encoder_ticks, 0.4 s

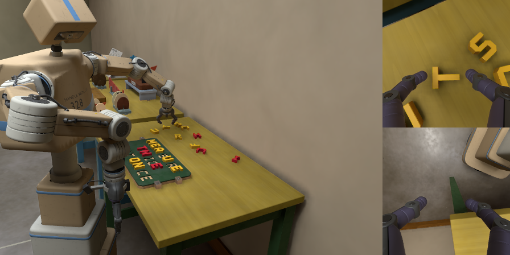R joints 103 61 -116 116 -74 -1 34, 321 -385 103, 0 0 -100, -33 94 0, 59, tips 0 -38 146, 0 37 146. L joints 82 53 -126 54 -59 -14 -76, 363 694 25, -4 56 -83, 100 7 0, 59, tips 0 38 146, 0 -37 146. Torso joints 587. Base. Camera 533 -1136 701, -1 93 -36, 100 3 5
3220,2747,728,3372,1207,2034,2437,59,0,-38,146,0,37,146,2983,2648,616,2664,1377,1884,1179,59,0,38,146,0,-37,146,587,0,0,2048

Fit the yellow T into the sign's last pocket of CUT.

3220,2746,728,3371,1207,2034,2437,59,0,-38,146,0,38,146,2970,2644,615,2657,1392,1883,1182,58,0,39,146,0,-37,146,587,0,0,2048
